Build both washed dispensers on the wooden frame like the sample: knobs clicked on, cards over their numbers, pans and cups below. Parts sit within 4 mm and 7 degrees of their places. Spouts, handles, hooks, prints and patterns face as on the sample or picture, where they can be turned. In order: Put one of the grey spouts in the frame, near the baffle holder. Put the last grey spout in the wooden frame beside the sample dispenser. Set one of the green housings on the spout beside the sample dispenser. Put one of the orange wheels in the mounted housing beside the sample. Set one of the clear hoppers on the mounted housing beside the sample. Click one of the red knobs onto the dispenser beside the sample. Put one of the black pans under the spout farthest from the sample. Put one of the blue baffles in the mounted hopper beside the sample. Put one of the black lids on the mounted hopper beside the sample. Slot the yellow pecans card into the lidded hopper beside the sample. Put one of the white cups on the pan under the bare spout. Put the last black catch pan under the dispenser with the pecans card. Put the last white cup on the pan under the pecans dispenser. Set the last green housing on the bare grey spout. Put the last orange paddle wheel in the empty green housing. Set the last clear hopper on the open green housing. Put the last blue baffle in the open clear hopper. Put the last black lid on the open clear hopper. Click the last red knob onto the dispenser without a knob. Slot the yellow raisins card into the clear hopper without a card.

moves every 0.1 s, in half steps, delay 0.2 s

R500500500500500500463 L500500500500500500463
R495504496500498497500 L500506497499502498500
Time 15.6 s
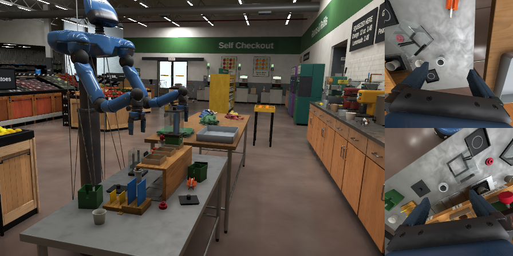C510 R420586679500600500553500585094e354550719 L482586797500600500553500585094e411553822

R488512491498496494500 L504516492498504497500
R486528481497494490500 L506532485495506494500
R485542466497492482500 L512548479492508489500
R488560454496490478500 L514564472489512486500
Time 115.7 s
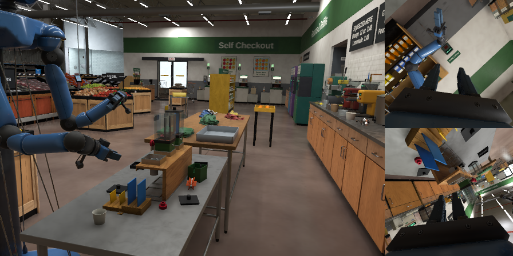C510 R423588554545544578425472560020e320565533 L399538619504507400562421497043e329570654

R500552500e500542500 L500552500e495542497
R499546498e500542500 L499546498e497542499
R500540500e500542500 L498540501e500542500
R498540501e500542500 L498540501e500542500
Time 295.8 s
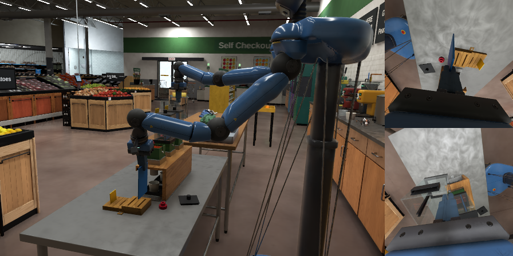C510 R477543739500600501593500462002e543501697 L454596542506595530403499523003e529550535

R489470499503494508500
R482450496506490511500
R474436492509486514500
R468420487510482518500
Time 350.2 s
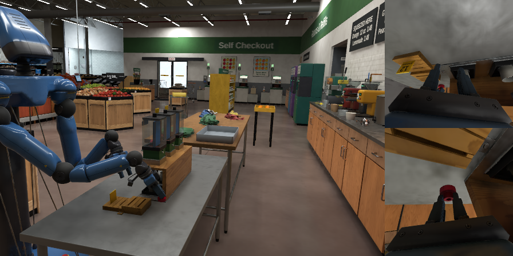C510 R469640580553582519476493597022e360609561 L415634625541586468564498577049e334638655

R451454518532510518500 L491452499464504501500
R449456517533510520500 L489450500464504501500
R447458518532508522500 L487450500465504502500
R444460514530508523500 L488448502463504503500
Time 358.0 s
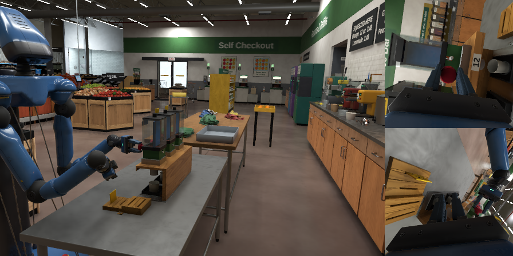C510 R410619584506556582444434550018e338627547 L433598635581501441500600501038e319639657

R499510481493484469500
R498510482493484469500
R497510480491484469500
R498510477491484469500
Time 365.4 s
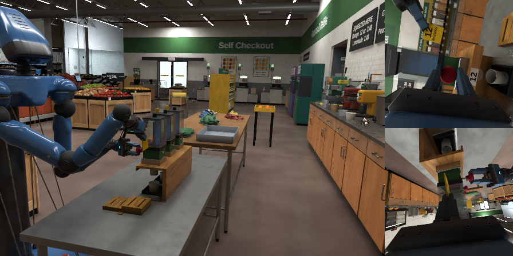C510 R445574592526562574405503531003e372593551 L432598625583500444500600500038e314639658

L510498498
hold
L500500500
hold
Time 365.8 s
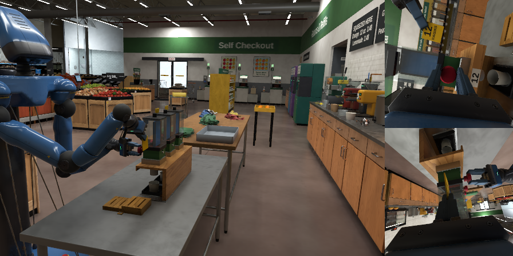C510 R445574592526562574405503531003e372593551 L434598624583500444500600500038e317639658

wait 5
L506500498
L509502497
L516502496
L519504495
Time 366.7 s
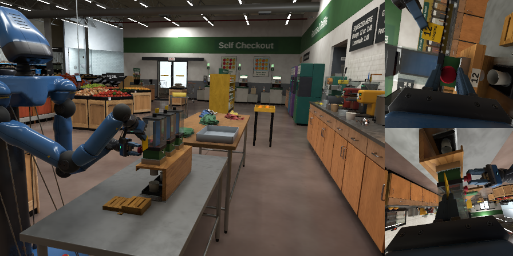C510 R445574592526562574405503531003e372593551 L434598624583500444500600500038e317639658

hold
L518504496
hold
hold
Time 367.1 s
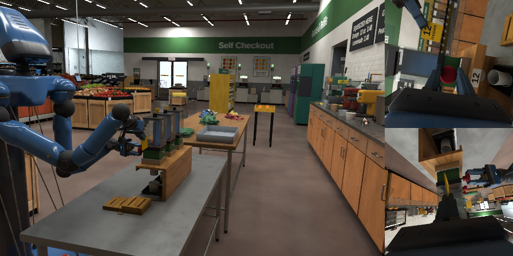C510 R444573592526562574405503531003e372593551 L434598624583500444500600500038e318639658

hold
L509504497
L500504500
L492502501
L484500504
L486500503
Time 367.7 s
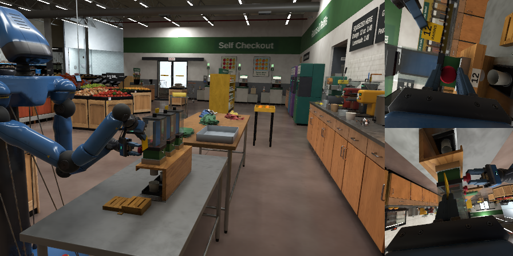C510 R446574592526562574405503531003e373593551 L434598624583500444500600500038e316639658

hold
L496498501
hold
L500500500
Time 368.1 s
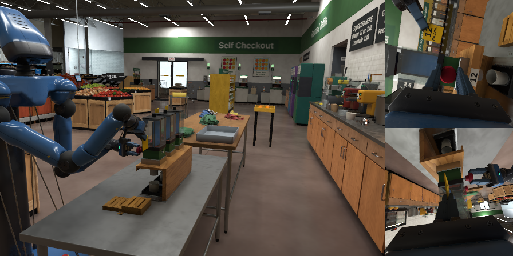C510 R445574592526562574405503531003e372593551 L432598624583500444500600500038e315639658

hold
hold
hold
L492500503
L484500504
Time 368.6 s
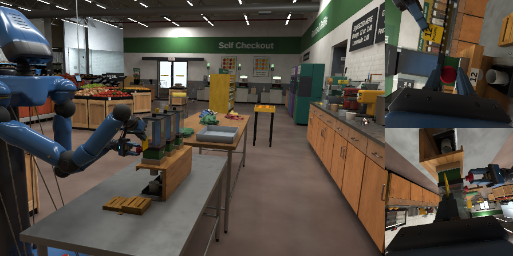C510 R445574592526562574405503531003e372593551 L432598625583500444500600500038e315639658

L478498504
L477498506
L477498506
L481500505
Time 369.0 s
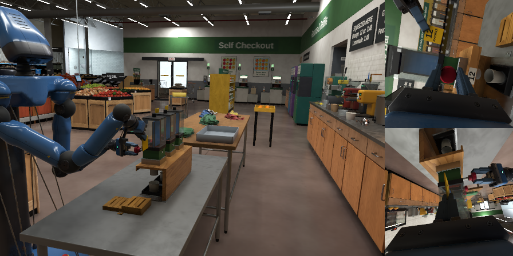C510 R445574592526562574405503531003e372593551 L428598626583500444500600500038e310638658

L490500502
hold
hold
hold
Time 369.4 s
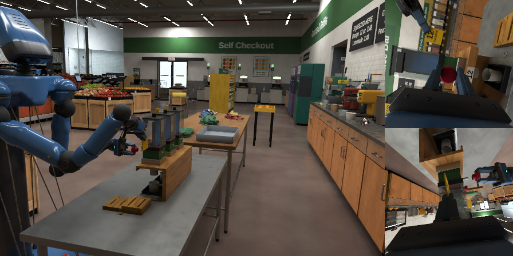C510 R445574592526562574405503531003e372593551 L425598626583500444500600500038e307638657

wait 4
L506500498
L510500498
L512500498
L510498498501502497500
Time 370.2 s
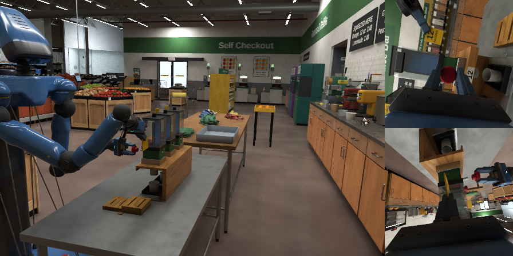C510 R445574592526562574405503531003e372593551 L426598626583500444500600500038e309638658

L509498497
L509500497500500500500
L510500498
L510498498
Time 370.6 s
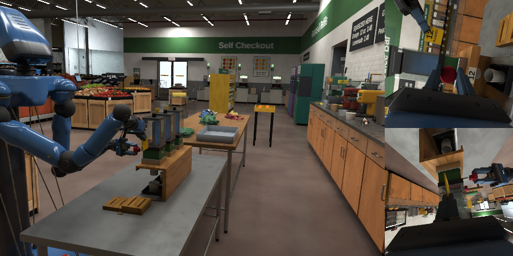C510 R445574592526562574405503531003e372593551 L429598625582499443501600500038e312638658

L512498498
L511500496
L510500498
L510500498
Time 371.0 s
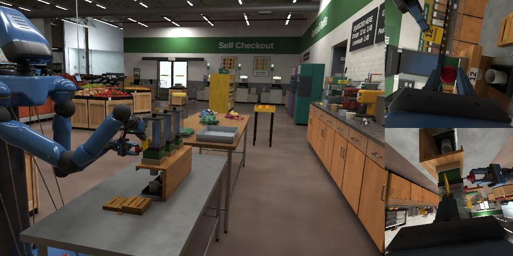C510 R445574592526562574405503531003e372593551 L431598625582500443500600500038e314639658

L510500498
L509498497
L506498498
hold
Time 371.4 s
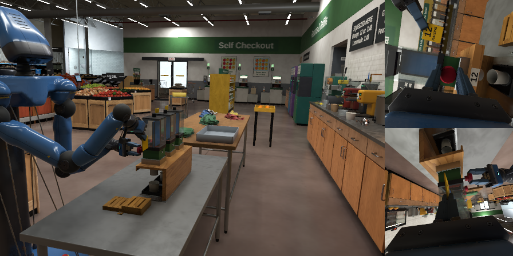C510 R445574592526562574405503531003e372593551 L433598625582500443501600500038e316639658

hold
L506502498
L512502498
L516502496
L519504495
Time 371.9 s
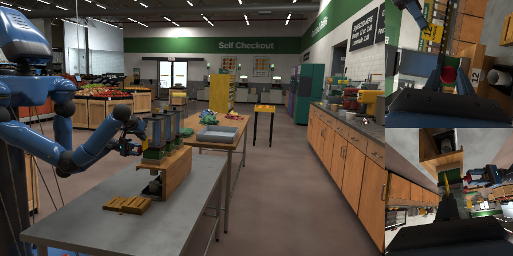C510 R445574592526562574405503531003e372593551 L434598624582500443501600500038e317639658

hold
hold
hold
L510504498
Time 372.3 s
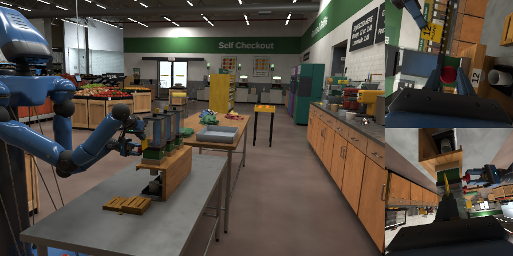C510 R444573592526562574405503531003e372593551 L434598624582499443501600500038e318639658

L500502500
L494500502
L486500503
hold
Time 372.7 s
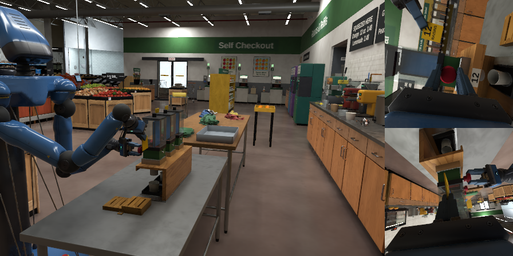C510 R445574592526562574405503531003e372593551 L434598624582500443501600500038e317639658

hold
hold
hold
hold
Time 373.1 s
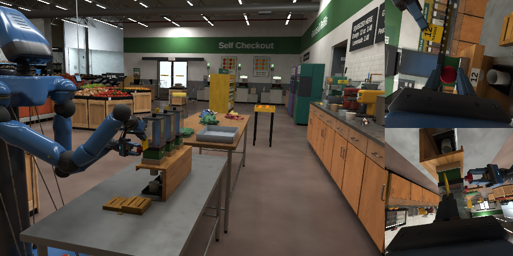C510 R445574592526562574405503531003e372593551 L433598624582500443501600500038e316639658

L500500500
L504500499
hold
L504500499500500500514
L502500499
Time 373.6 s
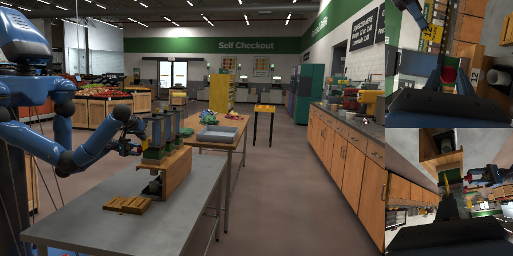C510 R445574592526562574405503531003e372593551 L433598624582500443501600500038e316639658

hold
hold
hold
hold
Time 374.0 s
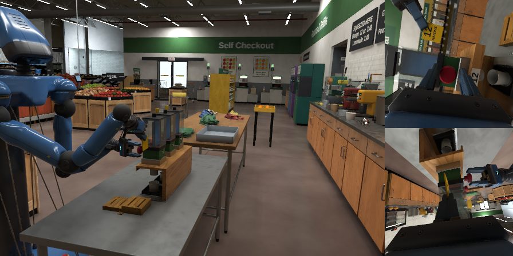C510 R445574592526562574405503531003e372593551 L434598624582500443501600500052e316639658

L491498505
L483498511
L475500518
L470500522
L471500519
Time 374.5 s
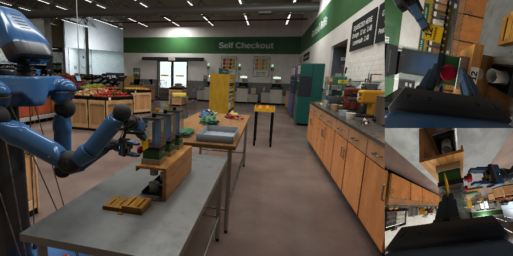C510 R445574592526562574405503531003e372593551 L430598627582500443501600500052e313639658

L480498514
L489500506
L496500501
hold
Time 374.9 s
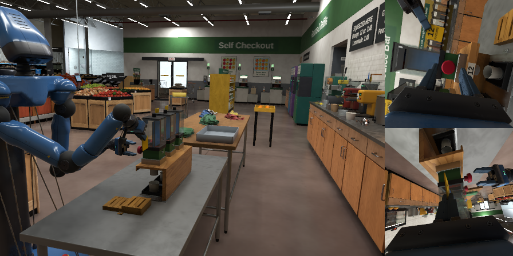C510 R445574592526562574405503531003e372593551 L426598630582500443501600500052e308638657

hold
B500499500
B497492503
B493480507
B490470510
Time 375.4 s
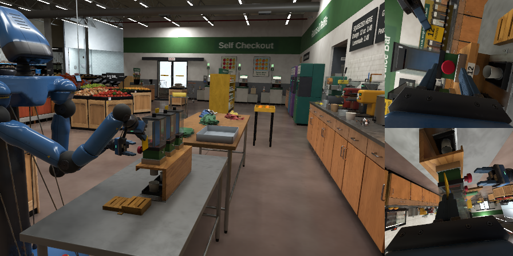C510 R445574592526562574405503531003e372593551 L426598630582499443501600500052e308638656

L493494492502500499500 B490469509
B492477507
hold
hold
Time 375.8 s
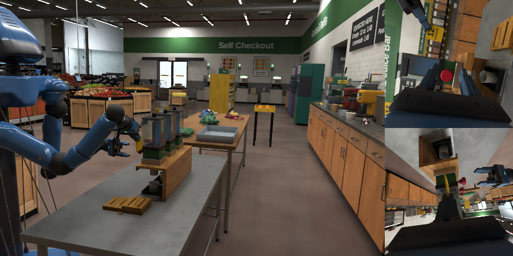C510 R438574585524561575404503529003e368593543 L417597622584500445501600501052e301638648

hold
L503502503
hold
hold
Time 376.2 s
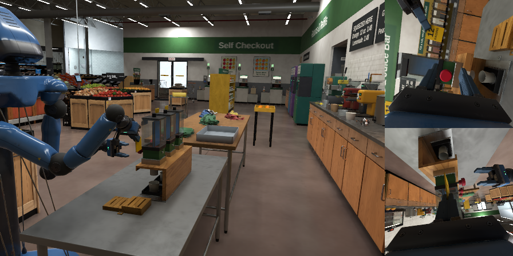C510 R439574587523562575404502528003e367593542 L418598624584500446500600500052e299638646

hold
hold
hold
hold
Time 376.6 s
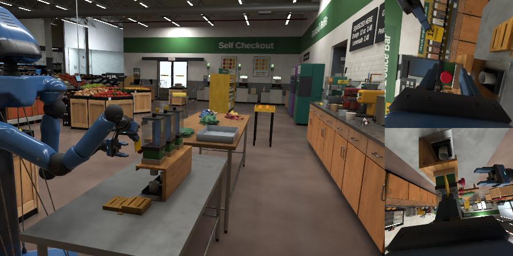C510 R438574585524562575404503528003e366593542 L417598622584500446501600501052e299638646

R489492506503500501500
R479484513505500503500
R467474528506500506500
R458464539507498508500
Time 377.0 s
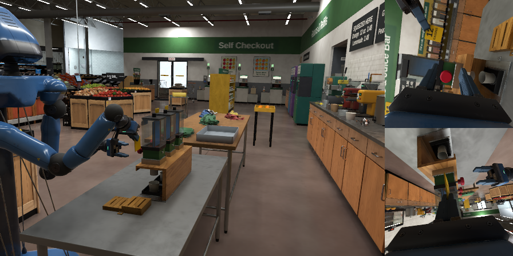C510 R437573586523561576404502528003e366593542 L417598622584500446501600501052e299638646

R462448551508498510500
R470436561506500511500
R486428566501500510500
R501428565498498507500
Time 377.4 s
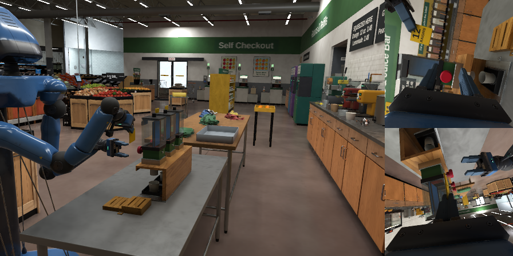C510 R429564596519558579404494528003e367592546 L417598622584500446501600501052e299638646

R511428566497498503500
R514432567494498502500
R516436566491498499500
R519444563490498495500
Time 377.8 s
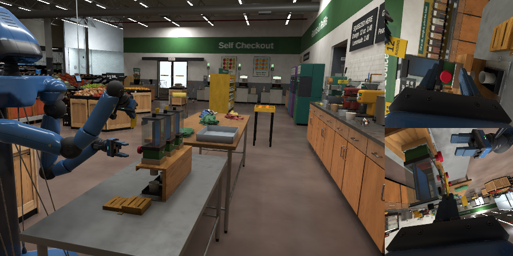C510 R430546612515561578404490527003e373574558 L417598622584500446501600501052e299638646

R522460552492498494500
R525476538492496496500
R527496518495498497500
R525508504497500497500
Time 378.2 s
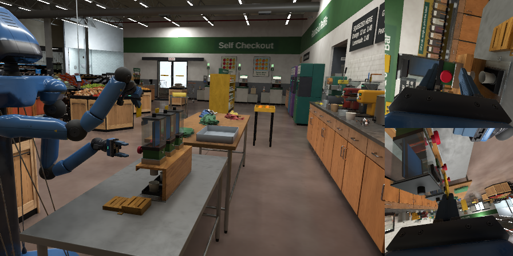C510 R435537624514566574403494524003e375558566 L417598622584500446501600500052e299638646

R515508499
hold
hold
hold
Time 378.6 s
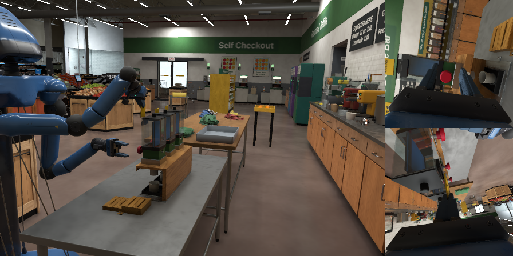C510 R438539624515567573403495524003e375556567 L417598622584500446501600501052e299638646

hold
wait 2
R502500499
R506504498
R508506497
